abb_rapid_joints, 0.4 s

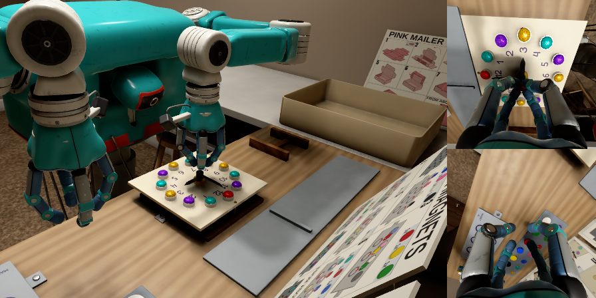R joints 73 84 -49 123 -75 98 -107, 381 -327 138, -1 0 -100, 96 -27 -1, 31, tips 0 -22 123, 22 0 123, 0 22 123, -22 0 123. L joints 99 17 -70 96 -87 93 -39, 361 -55 88, 1 0 -100, -73 -69 0, 9, tips 0 11 123, 12 0 123, 0 -12 123, -11 0 123. Torso joints 310. Base. Camera 735 -515 419, -51 73 -46, 80 60 6
T_ROB_R: MoveAbsJ [72.8,84.4,-48.5,122.8,-75.5,97.9,-106.6], vmax, fine, tool0;
T_ROB_R: g_MoveTo 30.8;
T_ROB_R: Set_thumb [0.0,-22.3,123.1];
T_ROB_R: Set_index [22.2,0.0,122.9];
T_ROB_R: Set_middle [0.0,21.9,123.2];
T_ROB_R: Set_ring [-22.1,0.0,123.4];
T_ROB_L: MoveAbsJ [98.6,17.3,-69.6,95.5,-87.0,93.0,-38.6], vmax, fine, tool0;
T_ROB_L: g_MoveTo 9.1;
T_ROB_L: Set_thumb [0.0,10.9,122.6];
T_ROB_L: Set_index [11.6,0.0,122.7];
T_ROB_L: Set_middle [0.0,-11.6,122.6];
T_ROB_L: Set_ring [-11.1,0.0,122.6];
Set_torso [310.4];
Set_base [0.0,0.0,0.0];

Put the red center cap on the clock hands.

T_ROB_R: g_MoveTo 30.9;
T_ROB_R: Set_thumb [0.0,-21.8,123.2];
T_ROB_R: Set_index [21.7,0.0,122.9];
T_ROB_R: Set_middle [0.0,21.8,123.2];
T_ROB_R: Set_ring [-22.2,0.0,123.4];
T_ROB_L: MoveAbsJ [98.3,17.1,-69.9,95.5,-87.4,92.7,-38.6], vmax, fine, tool0;
T_ROB_L: g_MoveTo 0.0;
T_ROB_L: Set_thumb [0.0,7.2,120.8];
T_ROB_L: Set_index [5.5,0.0,119.5];
T_ROB_L: Set_middle [0.0,-6.0,120.2];
T_ROB_L: Set_ring [-5.3,0.0,119.8];
Set_base [0.1,0.0,0.0];
